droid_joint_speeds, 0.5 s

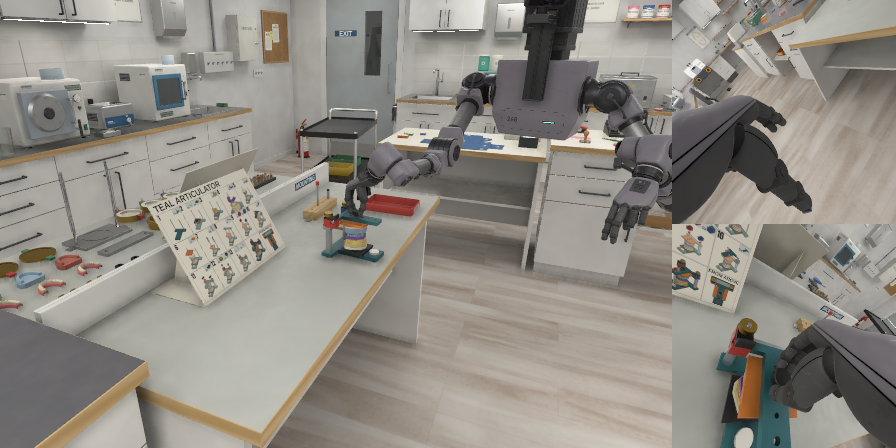R joints 53 -4 42 -40 -104 100, 632 -337 154, 0 -2 -100, -23 -97 2, 22, tips 15 28 124, 22 64 125, 5 65 126, -12 43 56, -28 40 51. L joints 7 40 129 40 -89 16, 470 360 214, 0 0 -100, -98 17 0, 96, tips 15 10 124, 26 -103 125, 5 -104 125, -11 -40 66, -27 -37 59. Torso joints 733. Base. Camera 1729 465 650, -72 -58 -37, -63 78 0

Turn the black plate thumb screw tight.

[-0.54, 0.04, 1.04, 0.16, 0.52, -1.53, 0.71, 0.000, -0.016, 0.001, 0.000, 0.012, 0.001, 0.000, 0.013, 0.001, 0.000, 0.000, 0.000, 0.000, -0.002, 0.002, 0.00, -0.01, 0.00, 0.00, 0.00, 0.00, 0.00, 0.000, 0.000, 0.000, 0.000, 0.000, 0.000, 0.000, 0.000, 0.000, 0.000, 0.000, 0.000, 0.000, 0.000, 0.000, 0.000, 0.000, 0.000, 0.000]
